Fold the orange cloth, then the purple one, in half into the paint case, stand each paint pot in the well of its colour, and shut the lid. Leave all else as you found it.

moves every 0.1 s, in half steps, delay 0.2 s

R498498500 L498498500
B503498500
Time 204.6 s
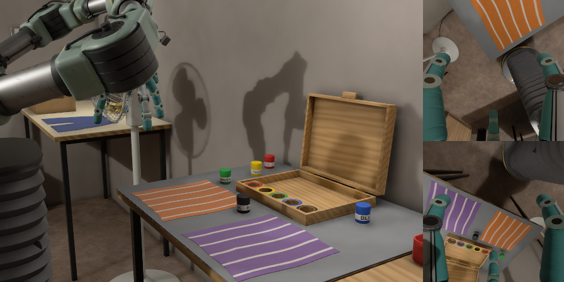C512 R456543501500600500457500590142t500418647i571541647m429541647e461507435 L443532589500600500543500410142t500582647i571459647m429459647e379489614

B509492502
B518484504
B528476505
B536470506
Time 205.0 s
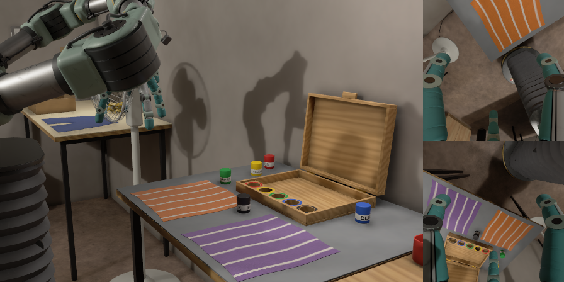C512 R459542501500600500456500590142t500418647i571541647m429541647e466507435 L446532589501600500544500410142t500582647i571459647m429459647e383489613

B542464507
B546460508
B549458509
B551457509
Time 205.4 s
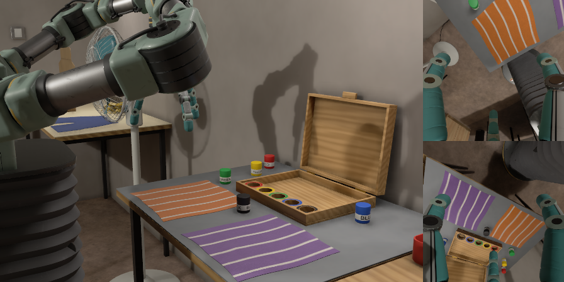C512 R482543498500600500454500589142t500418647i571541647m429541647e489507432 L468532585500600500546500411142t500582647i571459647m429459647e403489608

L494496499 B550458508
B547460508
B542464508
B536469507
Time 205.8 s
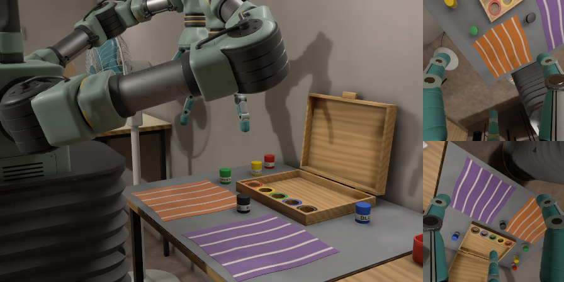C512 R510543494499600500452500588142t500418647i571541647m429541647e518507429 L493532581500600500548500412142t500582647i571459647m429459647e426489603

B529476505
B520483503
B511491502
hold
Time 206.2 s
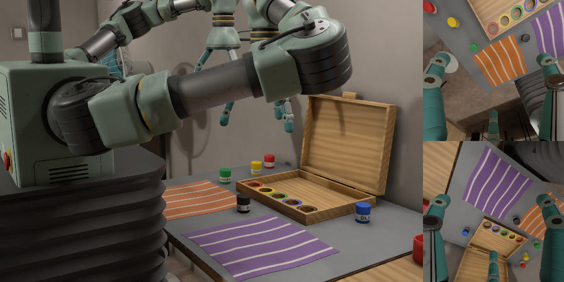C512 R526543492499600500451500587142t500418647i571541647m429541647e535507427 L508532580500600500549500413142t500582647i571459647m429459647e440489601

hold
hold
hold
hold
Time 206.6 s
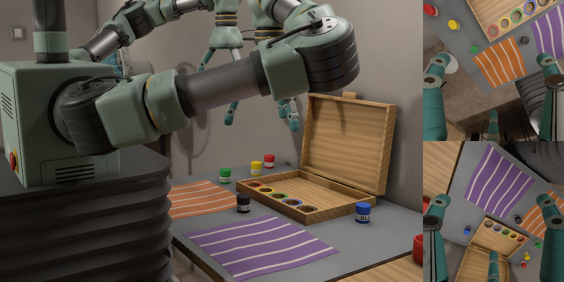C512 R526543493500600500450500587142t500418647i571541647m429541647e536507427 L507532580500600500550500413142t500582647i571459647m429459647e441489601

hold
hold
hold
hold
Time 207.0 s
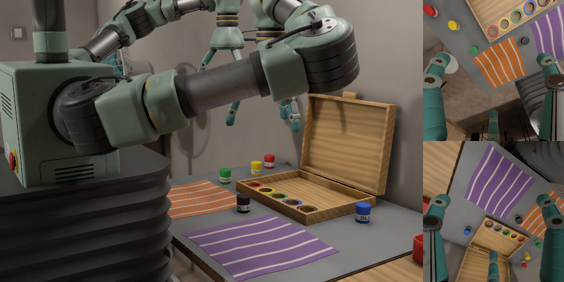C512 R527543493500600500451500587142t500418647i571541647m429541647e536507427 L508532580500600500549500413142t500582647i571459647m429459647e442489600

hold
hold
hold
R495502505500492500500t500508500i493496500m507496500 L494504501t500492500i493504500m507504500
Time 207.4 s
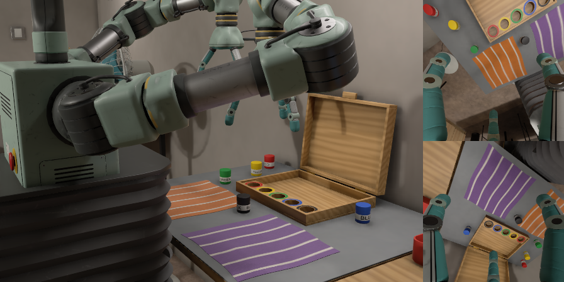C512 R526543493500600500450500587142t500418647i571541647m429541647e536507427 L508532580500600500549500413142t500582647i571459647m429459647e442489600

R490506510500482498500t500512500i490494500m510494500 L487510501t500488500i489506500m511506500
R481514522498466498500t500511500i490494500m510494500 L481518502498500498500t500489500i490506500m510506500
R474522533499450496500t500509499i491495499m509495499 L479522504497500497500t500491500i491505500m509505500
R468528544497438495500t500506500i491495500m509495500 L472532506t500494500i490506500m510506500
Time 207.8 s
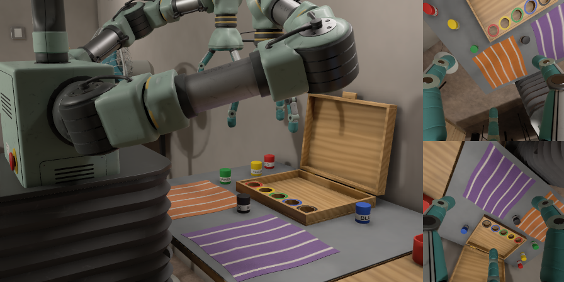C512 R526544494500600500444500583129t500427647i563536647m437536647e536507428 L507533580500600500549500413129t500573647i563464647m437464647e441489601

R465532548499430496500t500505500i491495500m509495500 L466540507496500499500t500495500i490506500m510506500
R465532550499426496500t500505500i490494500m510494500 L459548508495502497500t500495500i491505500m509505500
R465534548499426496500t500507500i490494500m510494500 L456552507495502497500t500493500i490506500m510506500
R465534548499426494500t500508500i490494500m510494500 L456554507495502497500t500492500i490506500m510506500
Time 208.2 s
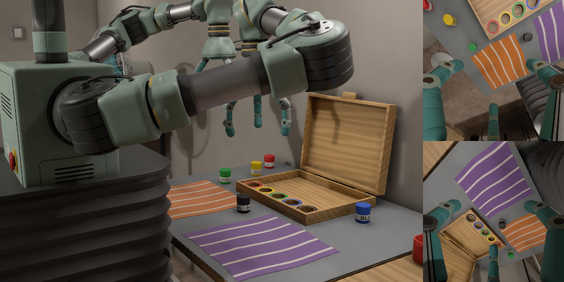C512 R520550503503600499414503550105t500436647i551530647m449530647e538508438 L501541581502600497549497413105t500564647i551471647m449471647e436496608

R465534548499426494500t500508500i490494500m510494500 L453556508495500497500t500492500i490506500m510506500
R465532548499426494500t500508500i490494500m510494500 L453556508493500496500t500492500i490506500m510506500
R465532548499426496500t500508500i495497500m505497500 L453556508t500492500i496502500m504502500
R465534548501426496500t500509500i495498500m505498500 L454556506495502497500t500491500i495503500m505503500
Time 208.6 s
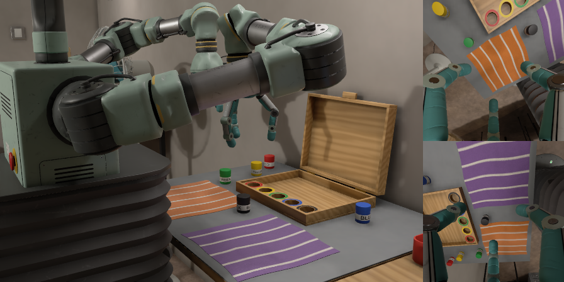C512 R514557512507600501400507505081t500446647i540523647m460523647e537509448 L493552583504600494548493413081t500555647i540477647m460477647e428504616

R465534548503426497500t500510500i496498500m504498500 L454558506495502497500t500491500i496502500m504502500
R465534548503426497500t500501500i498499500m502499500 L454558506493500496500t500497500i498501500m502501500
R465534548503426497500t500509499i486492497m514492497 L453558508494500499500t500491499i487508497m513508497
R467534548505426497500t500504500i499499500m501499500 L455556509494500499500t500496500i499501500m501501500
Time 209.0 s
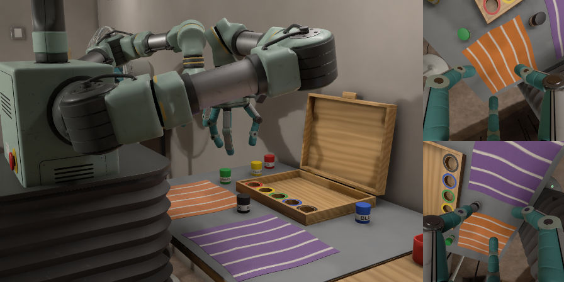C512 R508563520508600504407509464068t500455647i535520647m465520647e537510455 L486561584506599491548489413068t500545647i535480647m465480647e421511620

R468534546507426497500t500505500 L456556507495502497500t500495500
R468534546507426497500t500502500 L458558505495502497500i505497501m495497501
R468534546507428497500 L460558506495500497500
R468534546505428497500 L464558505
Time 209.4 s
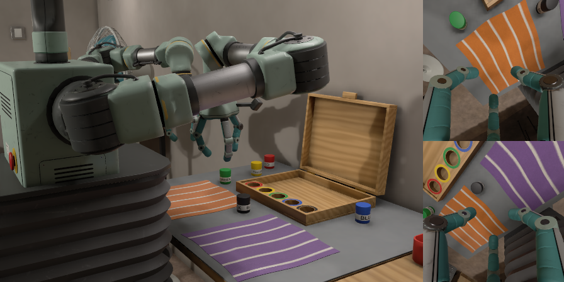C512 R502570530507599510434512426060t500460647i532518647m468518647e536513463 L478573586507599487547485413060t500540647i532482647m468482647e412519624

R468534546505428497500 L469556503497500497500
R468534546507426497500 L475556501497502497500
R468534546507426497500 L482554500
R470538543507428497500 L488546499498500500500
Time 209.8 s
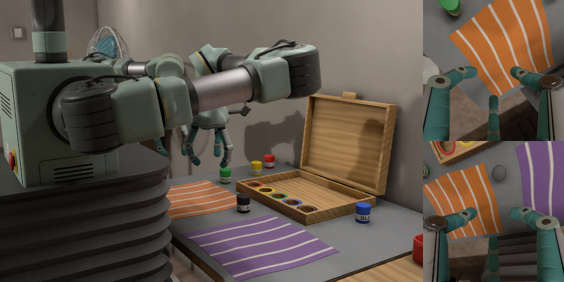C512 R495577540502599516480516403061t500461646i533519647m467519647e534518473 L471585587509598484546481413062t500539647i534481647m466481647e402528626

R476546538505430497500 L494536499498500500500
R482556525504434499500 L496526499
R489562514504440501500 L498520498
R495554505504454501500 L498510498
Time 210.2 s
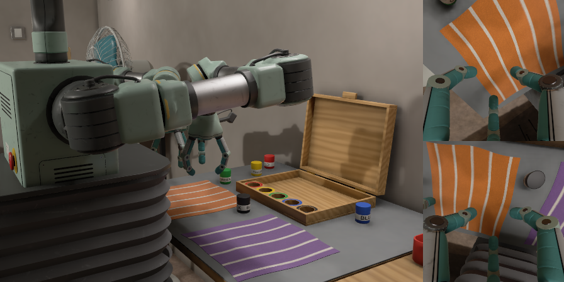C512 R491584547496598518520518404061t500461646i533519647m467519647e532521477 L470592587509598482546480414062t500539647i534481647m466481647e400531626

R498540500504470501500
R498520498504484501500
hold
hold
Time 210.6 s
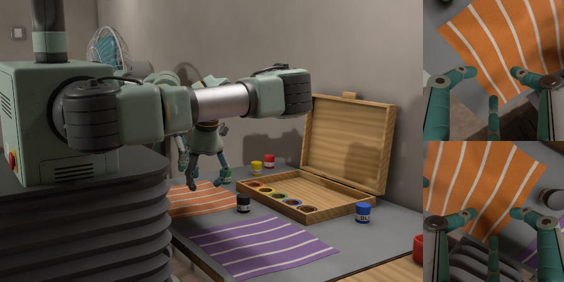C512 R490594549490598518546521413061t500461646i533519647m467519647e532529479 L469595587510598482546480414062t500539647i534481647m466481647e399533626

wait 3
R501496496 L499496496
R501494494 L499494496
hold
hold
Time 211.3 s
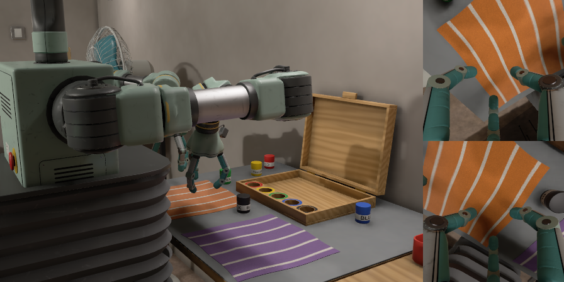C512 R490594548490598519546521414061t500461646i533519647m467519647e533529478 L469595587510598482546480414062t500539647i534481647m466481647e399533626

hold
R500510500 L501510496
R500526502 L502526498498500500500
R502552502498502500500 L502550498
R502566502 L502564498
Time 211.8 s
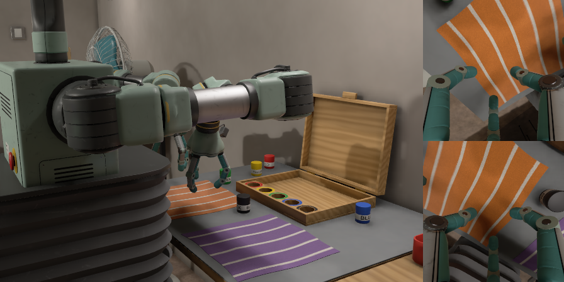C512 R490594548490598519546521414061t500461646i533519647m467519647e533529478 L469595587510598482546480414062t500539647i534481647m466481647e400533626

R502562500e497550503 L502562498
R500546498e498544500 L500548498
R500528498e498526502 L500528498
R498518498i499500500m501500500e497514503 L499516496t500499500i499500500m501501500
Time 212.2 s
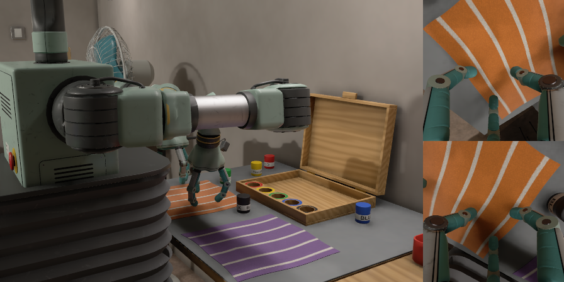C512 R490606549490598518545520413061t500461646i533519647m467519647e532538479 L470606587509598481546479414062t500539647i534481647m466481647e401539626

Rt500504500i495497499m506497499e497512503 L499510496t500495499i494503499m506503499
R498510500t500508498i489494497m511494497 L499510496500502500500t500491498i489506498m511506498
Rt500511498i484492496m515492496 L501510494t500488497i484509496m516509496
Rt500511497i483491495m516491495 Lt500490497i483509495m517509495
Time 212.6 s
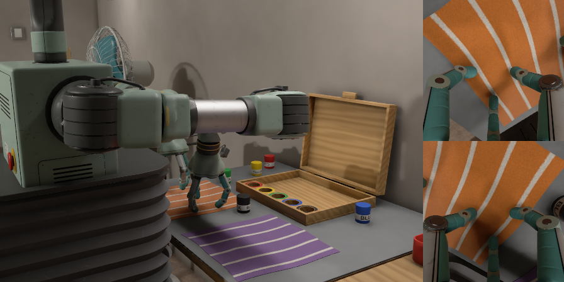C512 R490608549491598518545520413059t500463646i534518646m467518646e532539479 L470608587510598482546479414060t500537646i534481646m466481646e401539626

R496506499t500508498i486493497m512494497 Lt500492498i487506496m517509496
Rt500494502i508506504m490506504 Lt500507502i509494503m495496503
Rt500491503i514509505m484509505 Lt500509503i515491505m488492505
Ri517511506m481511506 Lt500509503i518490506m484490506
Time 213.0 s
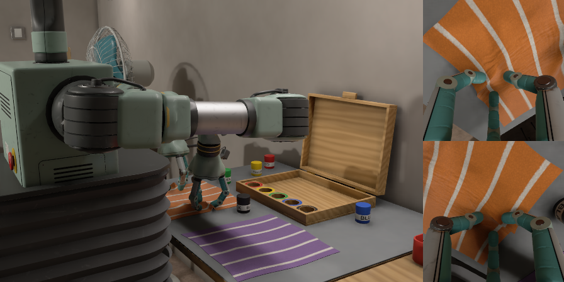C512 R491610549491598518545520413030t500474644i519510642m482510642e532540479 L470610587509598482545479413030t500526643i518490642m480489642e401540626

Ri517511505m482510505 Li517490505m484490505
Rt500501500 Lt500499500i514492504
Ri514509503m486508503 Li513492504m486492504
R499508496t500503500i506504502m494504502 Lt500497500i506496503m492496503
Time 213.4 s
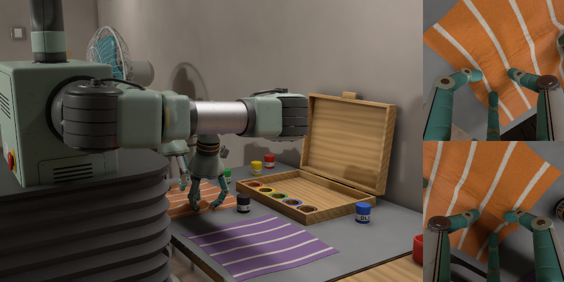C512 R490609550491598518546521413047t500465647i525515646m474515645e532540480 L470609586510598482545479413046t500535647i526485645m476486645e401540626

Rt500503499i499499500m502499500 L498508500t500497500i499501501m501501501
R498510498t500507498i492495498m508495498 Lt500493498i492505498m508505498
Rt500510496i486492495m514492495 Lt500499500i502499501m498498501
Rt500507498i488494497m511494497 Li501498501m498498501
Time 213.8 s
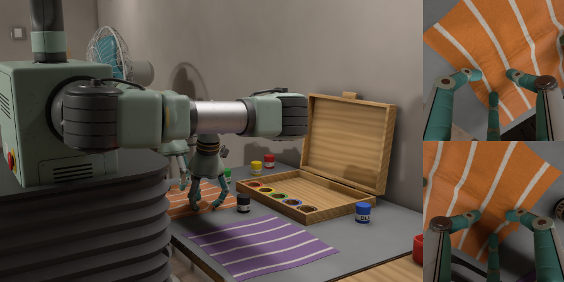C512 R490609549491598518545520413044t500470646i526514645m474514645e532540480 L470609587510598482545479413042t500530646i525486646m475487645e401540626

Rt500506499i488494497m511495497 L499506496t500499500i497500500m503500500
Rt500495503i508506504m492505504 Lt500493498i492504498m508503498
Rt500496503i508506504m493505504
Rt500498502i503502503m497502503 Lt500491497i488506496m512506496
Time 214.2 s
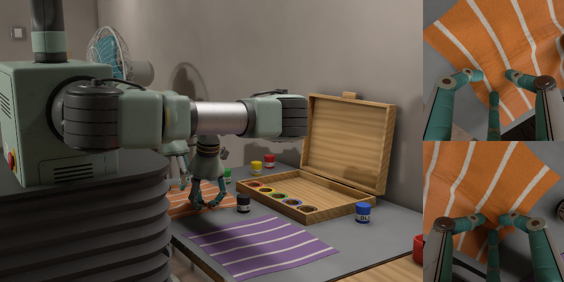C512 R490610549490598518545520413022t500478644i515508642m484509642e531540480 L471609587510598482545479413040t500529646i524487645m476488645e401540626

Rt500499501i508505504m492505504 L497506493t500492498i488506496m511505496
Ri510505504m490505504 L497504493
R499504496i507504504m493504504 Lt500505504i506495505m492495505
Rt500503499i501500502m499500502 L498498498i510493506
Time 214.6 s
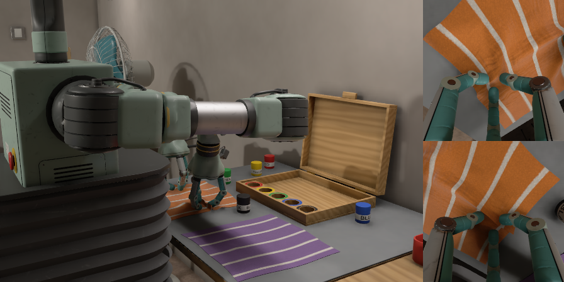C512 R490610550490598518545520413028t500473646i517510644m483510644e531540480 L471610587510598482545479413014t500518643i513493641m489494641e401540626

R499506494t500507498i496498500m503498500 L498498500t500506503i509494506m491495505
R501506494t500511496i492495497m508495497 L498502502t500501500m492496504
Rt500508497m507497497 L497504503t500499500i506496504m494497504
R501506496t500507497i491496496m509496496 Lt500496499i501499502m499499502
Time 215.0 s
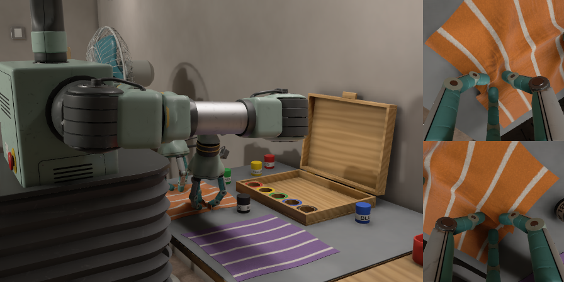C512 R490610549491598518545520413021t500479645i515507644m484508644e532540480 L470610586510598481545479413021t500524647i514492643m486492643e401540626

Rt500506499i492497497m509496497 L497504503t500492497i497501499m503502499
R501502496 L497504503t500489496i492504497m508504497
R501500496i493498498 Lt500490496i491504496m510504496
R501500496t500503499i492497497m508498497 L498502502t500493497i491503496
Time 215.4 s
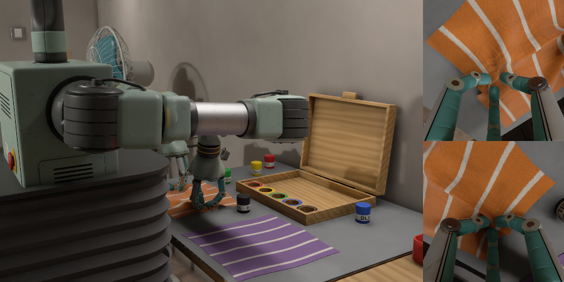C512 R490610549490598518545520413008t500487642i510504642m489504642e532541479 L470610587510598481545479413013t500517644i512495643m487495643e401540626

Rt500504499m508498497 Lt500495499i493502498m506503498
R499500496i492497497m509498497 L498498500m506502498
R499500494i492498497 L498498500t500504504i508493505m492494505
Rt500503499i491498497m509497497 Lt500503504
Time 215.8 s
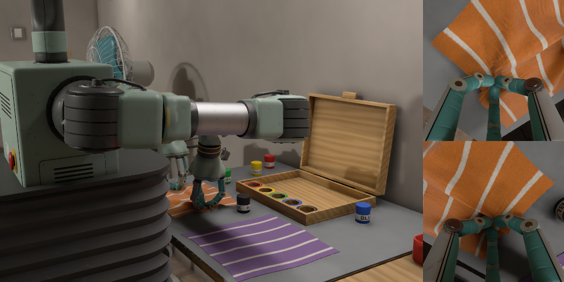C512 R491610549490598518545520413006t500489642i510503642m489504642e532540479 L470611587510598481545479413003t500511642i508498642m492497642e401540626

R501500494t500504498 L498498502t500503501i501497502m498497502
Ri490498496m509498496 Lt500496498i495501499m505501499
Rt500505498m510498496 L497500503t500491495i489504496m511505496
R501500494
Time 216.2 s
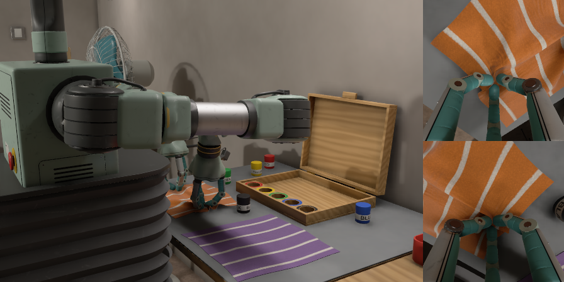C512 R491610548490598518545521413005t500488643i510502643m490502643e532540478 L470610588510598481545479413006t500513645i509497643m491496643e400540626

hold
Rm510498495 L498498500t500493497i490503495m510503495
R501498494t500506498i489498495
R501492494 L498492502t500492497
R502484492 L498484502
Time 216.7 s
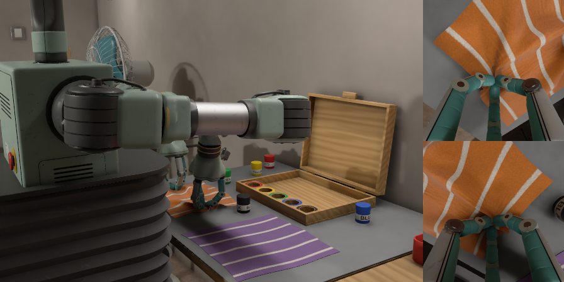C512 R491610548490598518546521413005t500489643i510502643m490502643e532540478 L469610588510598481545479413002t500511644i508498643m493498643e400540626

R501478494i489497495m511497495 L498476502m510504495
R501474496t500506497i490496495 L498472500
R499470496 L500468498t500492496i489504494
R498464498t500507497i489496495 L500464498m510504494
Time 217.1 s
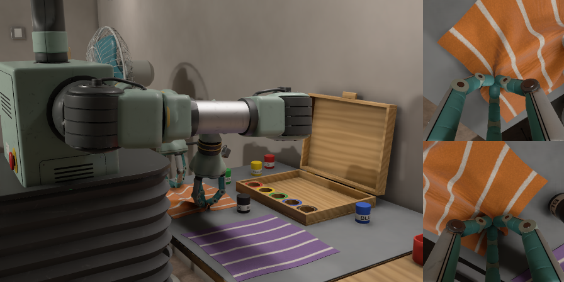C512 R491607548490598518545520413003t500489644i509503643m491502643e533538478 L469607588510598481545479413002t500510645i508497644m493498644e399539626

R500458498 L500458498
R500456498 L498458500
R499470496m511496494 L497470497
R499484496t500508496i488496494 L498484498
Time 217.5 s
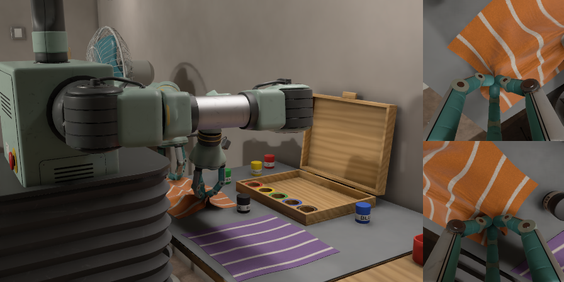C512 R491601548490598518545520413003t500489645i508503644m491502644e533534477 L469601589510598481545479413001t500510645i508497644m493498644e399536626

hold
hold
hold
R500484498 L498484500
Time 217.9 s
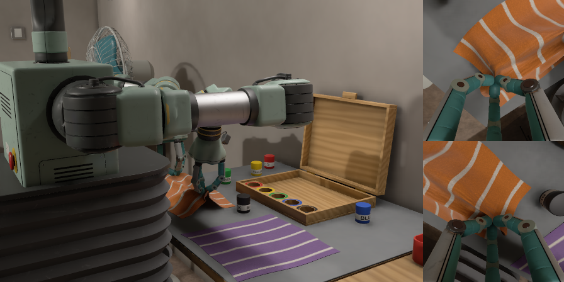C512 R491599547490598518545520413003t500489645i508503644m491502644e533532477 L469599588510598481545479413001t500510645i508497644m493498644e399535626

R500468498i489496494 L498468500
R500438498m511497495 L498438500i489504495
R501412496t500507497 L500412498t500493497m510503495
R505390497502500498500m510497495 L504388499
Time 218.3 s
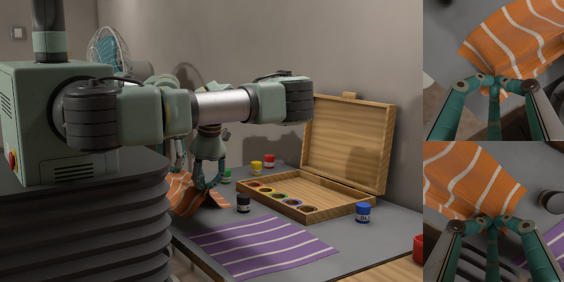C512 R491596548490598518545520413003t500489645i508503644m491502644e533531477 L469596589510598481545479413001t500510645i508497644m493498644e398534626

R515380497 L513380499500498498500
R543390499503500495500t500508496 L541390501503498495500t500492496m510504494
R573410501504500493500 L571410503506498493500
R602444503506498489500 L599444505506500489500
